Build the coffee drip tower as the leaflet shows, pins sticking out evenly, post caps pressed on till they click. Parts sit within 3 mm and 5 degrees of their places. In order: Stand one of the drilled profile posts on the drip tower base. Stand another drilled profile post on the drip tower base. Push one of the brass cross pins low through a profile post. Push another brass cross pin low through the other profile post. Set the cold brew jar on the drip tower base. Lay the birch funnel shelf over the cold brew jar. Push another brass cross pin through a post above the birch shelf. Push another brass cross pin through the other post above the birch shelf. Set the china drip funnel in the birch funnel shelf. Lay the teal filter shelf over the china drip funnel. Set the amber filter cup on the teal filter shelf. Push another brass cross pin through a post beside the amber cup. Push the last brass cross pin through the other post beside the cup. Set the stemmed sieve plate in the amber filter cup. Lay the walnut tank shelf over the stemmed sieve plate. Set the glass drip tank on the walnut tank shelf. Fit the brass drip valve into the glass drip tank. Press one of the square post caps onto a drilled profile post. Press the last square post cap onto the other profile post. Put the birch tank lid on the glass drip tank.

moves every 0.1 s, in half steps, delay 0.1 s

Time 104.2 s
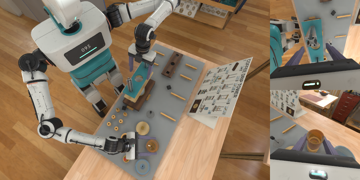C566 R519712260581558500500500400067e391664276 L501671356490598481587499451098e540619439

R483430551504498499500 L560504580493502505500e467550622
R483422561504498501500 L566524577495502505500
R484422567504498501500 L567538573
R486420569e488466488 L570548566500500502500
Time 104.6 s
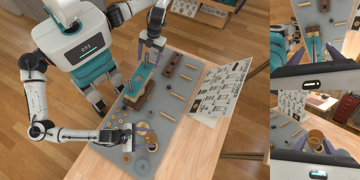C566 R516696271581558502501502400067e385657272 L515673373485596475586500450098e532630464

R490422570502498500500e499464490 L570556561
R492424572502498502500 L569560559
R495424574504498501500 L569564555504500497500
R497424573 L566570551
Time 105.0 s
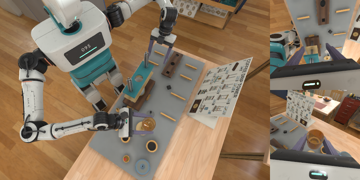C566 R513679287581559503501504400067e386650271 L530685386485596475586501450098e523636476

R497426575502498500500 L566572549503500495500
R497428577 L566574547505500495500
R497432577500498500500 L563576545505498495500
R498434579 L563578543505498495500e498506498
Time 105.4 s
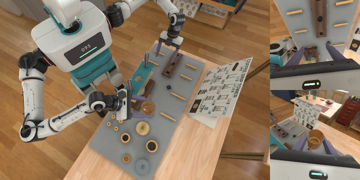C566 R513663304581559505502505400067e393643271 L545702397486597478586500449098e520637479

R494434582e542454510 L563578541507498495500
R492438584e546450513 L560578536507498495500
R489444587498500498500 L547570529505500495500
R485450589 L536554523505500495500
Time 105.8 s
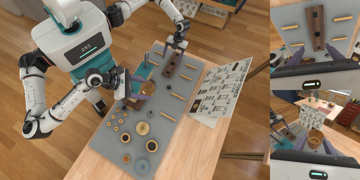C566 R511649322581559505502505400067e403633274 L558719405489598482587501450098e522637476

R477464592498502498500 L524536515
R471484591496502499500 L515522508501498496500
R467518580496500499500 L509512505
R469550563496500501500 L505506503502500498500
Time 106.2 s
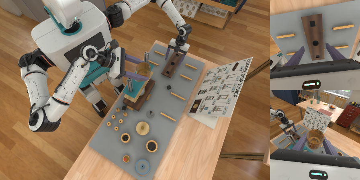C566 R506643342582557502501502400067e414626280 L563727408491598484587500450098e524637475

R478560540e520516511 L502504500502500500500
R487554520500500500500e509522505
R493540509e502522500
R497526505e500510500
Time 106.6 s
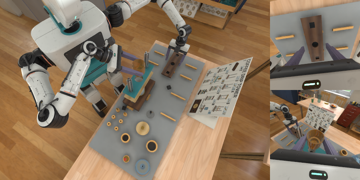C566 R502655349582557500500500400067e417631282 L563728408492599485587500450098e524637474

R498514502e500506500
R498506502
hold
R500502500
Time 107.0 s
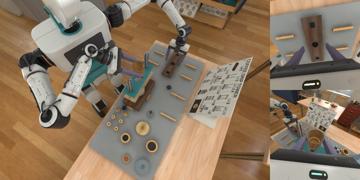C566 R501658350582557501501501400067e417632282 L563727408492599485587500451098e524637474

hold
hold
hold
R500520498498500500500
